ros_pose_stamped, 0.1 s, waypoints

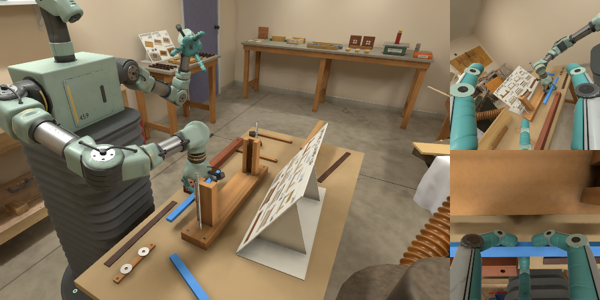R 491 45 31, -1 0 -100, -55 -84 0, 27, tips 0 -22 132, 18 10 132, -20 11 133. L 265 395 428, 63 -78 -7, -78 -63 -1, 142, tips 0 82 147, 71 -41 147, -71 -41 147. Base. Camera 921 -588 651, -40 77 -50, 89 46 0
right_pose: {position: {x: 0.4910, y: 0.0445, z: 0.0311}, orientation: {x: -0.958, y: 0.287, z: 0.003, w: 0.001}}
right_gripper: {position: 0.0274}
right_thumb: {thumb_x: 0.0000, thumb_y: -0.0220, thumb_z: 0.1321}
right_index: {index_x: 0.0182, index_y: 0.0097, index_z: 0.1321}
right_middle: {middle_x: -0.0199, middle_y: 0.0106, middle_z: 0.1325}
left_pose: {position: {x: 0.2653, y: 0.3946, z: 0.4282}, orientation: {x: 0.658, y: -0.320, z: 0.617, w: 0.290}}
left_gripper: {position: 0.1421}
left_thumb: {thumb_x: 0.0000, thumb_y: 0.0820, thumb_z: 0.1466}
left_index: {index_x: 0.0711, index_y: -0.0411, index_z: 0.1465}
left_middle: {middle_x: -0.0711, middle_y: -0.0411, middle_z: 0.1465}
base: {forward: 0.0000, left: 0.0000, turn_left: 0.000}

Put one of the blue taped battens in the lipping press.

right_pose: {position: {x: 0.4291, y: -0.0120, z: 0.0789}, orientation: {x: -0.958, y: 0.287, z: -0.002, w: 0.000}}
right_gripper: {position: 0.0129}
right_thumb: {thumb_x: 0.0000, thumb_y: -0.0220, thumb_z: 0.1318}
right_index: {index_x: 0.0155, index_y: 0.0103, index_z: 0.1311}
right_middle: {middle_x: -0.0149, middle_y: 0.0090, middle_z: 0.1305}
left_pose: {position: {x: 0.2652, y: 0.3946, z: 0.4289}, orientation: {x: 0.658, y: -0.320, z: 0.618, w: 0.289}}
